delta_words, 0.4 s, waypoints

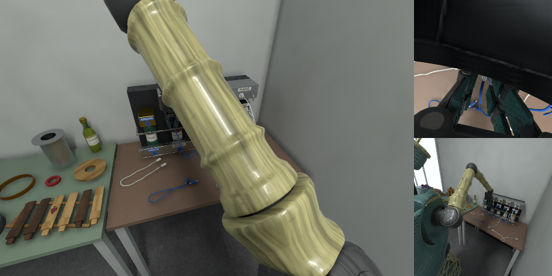R -178 514 815, -2 99 11, 96 -1 28, 24. Base. Head -42 37. Camera 762, 0 60 80, 100 0 0

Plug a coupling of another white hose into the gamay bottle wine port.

R right 1 up 11 near 18 tipaway 0 open 1 B500500500 E501500
